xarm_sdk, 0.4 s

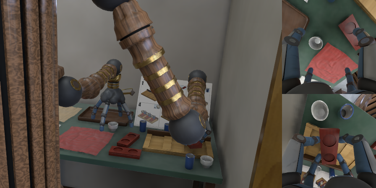R 570 -436 84, 0 0 -100, 15 99 0, 79, tips 0 -49 179, 50 2 178, 2 49 178, -49 -1 178. L 587 -23 82, 0 0 -100, 0 -100 0, 195, tips 0 110 179, 110 0 179, 0 -110 179, -110 0 179. Base. Camera -587 -576 617, 91 31 -28, 34 -94 6
right.set_servo_cartesian([570.2, -435.6, 84.0, -179.9, 0.0, 171.2])
right.set_gripper_position(343)
right.move_thumb(0.0, -49.1, 178.5)
right.move_index(49.9, 2.3, 178.0)
right.move_middle(2.0, 49.3, 177.7)
right.move_ring(-48.7, -1.4, 177.7)
left.set_servo_cartesian([587.4, -22.9, 81.9, -179.9, 0.1, 0.0])
left.set_gripper_position(850)
left.move_thumb(0.0, 109.7, 178.9)
left.move_index(109.8, 0.0, 178.8)
left.move_middle(0.0, -109.8, 178.8)
left.move_ring(-109.8, 0.0, 178.8)
base.move(0.0, 0.0, 0.0)

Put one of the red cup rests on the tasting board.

right.set_servo_cartesian([596.3, -457.9, 84.8, -180.2, 0.2, 158.2])
right.set_gripper_position(276)
right.move_thumb(0.0, -37.7, 175.2)
right.move_index(34.9, -9.5, 173.0)
right.move_middle(-8.7, 35.3, 172.9)
right.move_ring(-36.5, 9.3, 173.7)
left.set_servo_cartesian([587.3, -23.0, 81.8, -179.9, 0.1, 0.0])
